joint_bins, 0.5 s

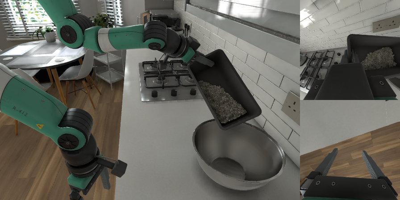R joints -28 44 2 1 -45 -157, 336 -16 981, 1 2 -100, 9 -100 -1, 80. L joints 13 21 76 -45 -52 32, 500 453 1219, 54 69 -47, 63 -71 -31, 10. Torso joints 613. Base. Camera 579 -203 1454, -36 77 -53, 91 42 -1

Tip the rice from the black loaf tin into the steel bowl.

128 128 128 128 128 128 255 115 140 109 104 131 123 0 128 128 128 128
